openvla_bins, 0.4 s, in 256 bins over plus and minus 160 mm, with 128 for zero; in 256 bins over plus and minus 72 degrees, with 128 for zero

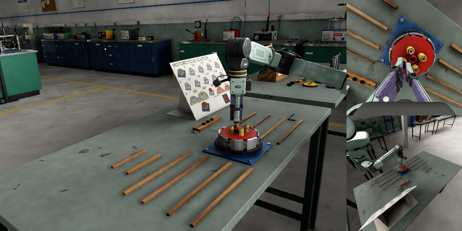R 230 4 1073, 4 95 31, -16 32 -94, 4. Base. Camera 468, -4 -95 -31

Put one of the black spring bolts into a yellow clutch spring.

127 127 129 131 208 154 0 128 128 128
